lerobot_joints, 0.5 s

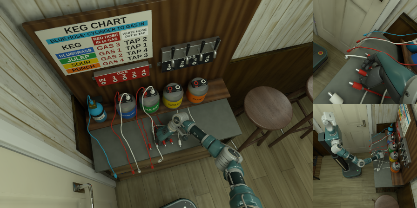R joints 40 24 -48 56 -96 72 103, 535 -96 783, -12 1 -99, 3 100 0, 26, tips 15 27 124, 24 67 125, 6 67 125, -10 40 66, -21 39 59. Torso joints 795. Base. Camera 237 80 2057, 39 -16 -91, -39 -92 0
{"j1.pos": 40.1, "j2.pos": 24.5, "j3.pos": -48.1, "j4.pos": 56.3, "j5.pos": -96.0, "j6.pos": 72.1, "j7.pos": 103.2, "grip.pos": 27, "thumb_x.pos": 15.3, "thumb_y.pos": 26.6, "thumb_z.pos": 124.0, "index_x.pos": 23.6, "index_y.pos": 67.2, "index_z.pos": 125.1, "middle_x.pos": 6.3, "middle_y.pos": 67.2, "middle_z.pos": 125.1, "ring_x.pos": -9.6, "ring_y.pos": 40.2, "ring_z.pos": 66.2, "little_x.pos": -21.5, "little_y.pos": 38.9, "little_z.pos": 59.4, "t1.pos": 794.9, "forward.pos": 0.0, "left.pos": 0.0, "turn_left.pos": 0.0}

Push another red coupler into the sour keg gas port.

{"j1.pos": 40.0, "j2.pos": 24.3, "j3.pos": -48.0, "j4.pos": 54.8, "j5.pos": -95.8, "j6.pos": 72.0, "j7.pos": 101.8, "grip.pos": 27, "thumb_x.pos": 15.3, "thumb_y.pos": 26.7, "thumb_z.pos": 124.0, "index_x.pos": 24.0, "index_y.pos": 67.7, "index_z.pos": 124.8, "middle_x.pos": 5.8, "middle_y.pos": 67.7, "middle_z.pos": 125.0, "ring_x.pos": -9.6, "ring_y.pos": 40.4, "ring_z.pos": 66.2, "little_x.pos": -21.3, "little_y.pos": 38.8, "little_z.pos": 59.4, "t1.pos": 794.9, "forward.pos": 0.0, "left.pos": 0.0, "turn_left.pos": 0.0}
